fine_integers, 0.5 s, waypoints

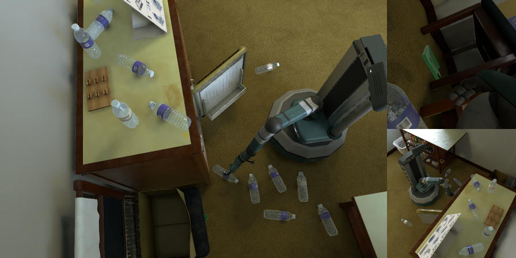R 636 265 128, 55 -6 -84, 62 71 35, 75, tips 15 2 124, 21 92 125, 4 92 125. Base. Camera 716 630 2001, 7 -36 -93, -99 11 -12
63640,26509,12811,10063,23701,2185,7515,1493,179,12419,2107,9178,12525,449,9209,12544,0,0,0

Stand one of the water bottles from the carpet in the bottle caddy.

62888,27845,11631,9525,23781,2176,7475,1505,208,12379,2100,9138,12518,453,9228,12545,-14,0,0
